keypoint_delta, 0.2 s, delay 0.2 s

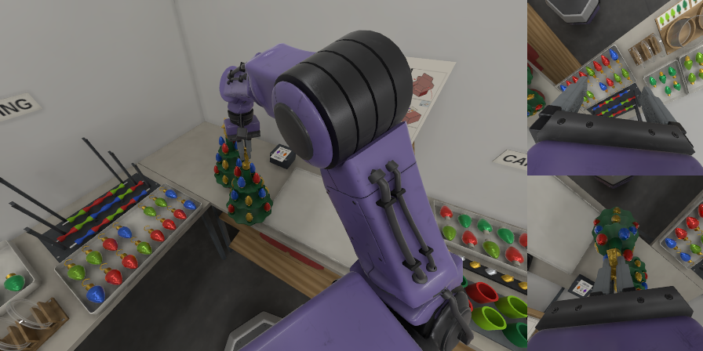R -61 368 454, 1 100 -2, -96 0 -29, 12. L -553 286 108, 1 100 0, -96 1 -27, 94. Base. Head -28 46. Camera 710, 0 72 70, 100 0 0

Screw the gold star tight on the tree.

R500507499489500495510500505 L500500502500500499500500499 B500500500 E500499
